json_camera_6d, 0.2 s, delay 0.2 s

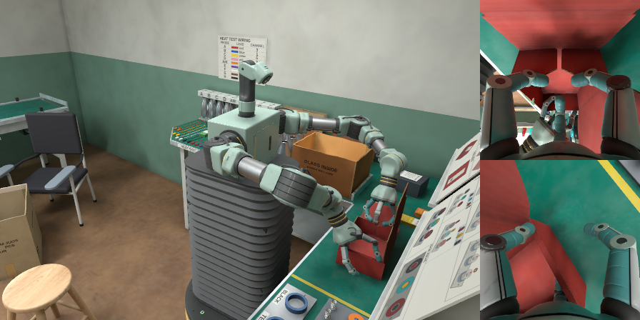R 401 339 1079, 48 88 -5, -82 47 33, 84, tips 0 -52 146, 43 25 146, -42 25 146. L 517 243 1252, -26 97 4, 97 26 -1, 38, tips 0 27 132, 23 -14 133, -23 -13 132. Base. Camera 801, 1 -91 -41
{"right": {"position": [0.401, 0.339, 1.079], "rotation": [-0.315, 0.112, -0.943, -0.820, 0.467, 0.330], "gripper": 0.084, "thumb": [0.000, -0.052, 0.146], "index": [0.043, 0.025, 0.146], "middle": [-0.042, 0.025, 0.146]}, "left": {"position": [0.517, 0.243, 1.252], "rotation": [0.017, -0.034, 0.999, 0.966, 0.257, -0.008], "gripper": 0.038, "thumb": [0.000, 0.027, 0.132], "index": [0.023, -0.014, 0.133], "middle": [-0.023, -0.013, 0.132]}, "base": [0.000, 0.000, 0.000]}

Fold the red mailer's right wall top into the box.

{"right": {"position": [0.400, 0.344, 1.083], "rotation": [-0.286, 0.100, -0.953, -0.855, 0.421, 0.302], "gripper": 0.068, "thumb": [0.000, -0.036, 0.146], "index": [0.044, 0.025, 0.147], "middle": [-0.041, 0.026, 0.146]}, "left": {"position": [0.517, 0.251, 1.259], "rotation": [0.012, -0.036, 0.999, 0.964, 0.266, -0.002], "gripper": 0.045, "thumb": [0.000, 0.030, 0.134], "index": [0.032, -0.013, 0.136], "middle": [-0.024, -0.013, 0.132]}, "base": [0.000, 0.000, 0.000]}
